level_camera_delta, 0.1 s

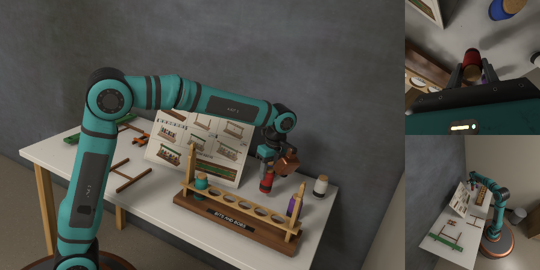R 298 630 991, 1 100 0, 89 0 46, 43. Camera 735, 4 44 89, 100 -10 0

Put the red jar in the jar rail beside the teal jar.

R458453481500499500490
